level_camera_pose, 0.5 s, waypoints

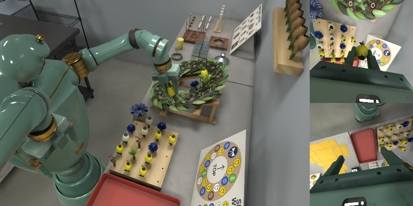R -273 539 285, 0 100 0, 35 0 94, 110. L 63 628 632, 28 96 -10, 90 -29 -33, 33. Base. Camera 971, -1 75 67, 100 1 0
R432635321500600500535500594110 L516657408528596490590471467033 B500500500

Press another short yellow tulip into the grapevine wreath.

L522651434536593487587462469028
